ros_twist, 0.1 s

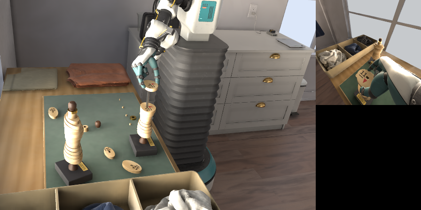R 591 -455 308, 46 20 -86, 39 -92 -1, 35, tips 16 11 124, 15 76 125, 6 45 63, -10 43 56, -22 42 51. Base. Camera 1647 -816 822, -82 31 -47, 30 95 11

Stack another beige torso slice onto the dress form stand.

twist: {linear: {x: -0.003, y: 0.007, z: -0.015}, angular: {x: 0.00, y: 0.00, z: 0.00}}
gripper: {position: 0.020}
thumb: {thumb_x: 0.000, thumb_y: 0.000, thumb_z: 0.000}
index: {index_x: 0.000, index_y: 0.000, index_z: 0.000}
middle: {middle_x: 0.000, middle_y: 0.000, middle_z: 0.000}
ring: {ring_x: 0.000, ring_y: 0.000, ring_z: 0.000}
little: {little_x: 0.000, little_y: 0.000, little_z: 0.000}
cmd_vel: {linear: {x: 0.000, y: 0.000}, angular: {z: 0.00}}
